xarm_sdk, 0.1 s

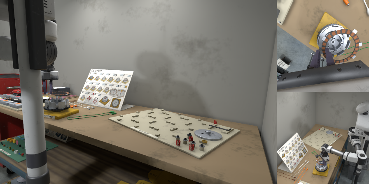R 499 289 135, 0 0 -100, 74 -67 0, 18. Base. Camera -174 -592 299, 90 42 -14, 43 -90 4
arm.set_servo_cartesian([499.4, 288.5, 134.8, -180.0, 0.3, 48.1])
arm.set_gripper_position(138)
base.move(0.0, 0.0, 0.0)

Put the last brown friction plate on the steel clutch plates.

arm.set_servo_cartesian([495.5, 297.2, 123.8, -179.8, 0.2, 48.7])
arm.set_gripper_position(73)
base.move(0.1, 0.0, 0.0)
